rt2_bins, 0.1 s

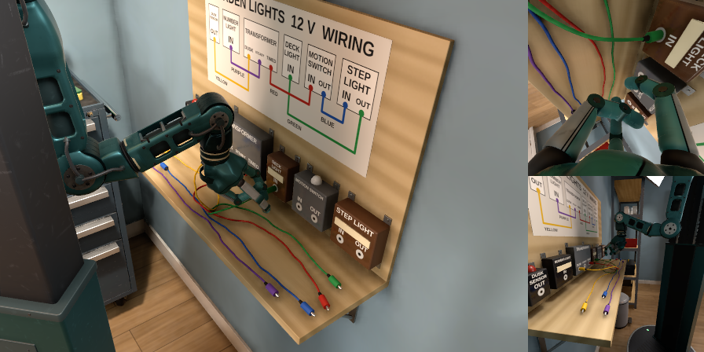R 242 -331 87, 16 -62 -77, 19 -74 64, 35, tips 0 30 106, 21 12 152, -21 12 152. Base. Camera -538 -442 690, 82 11 -56, 15 -99 3

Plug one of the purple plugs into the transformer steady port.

0 109 124 127 128 128 105 195 128 128 128 128 128 128 128 128 128 128 128 128
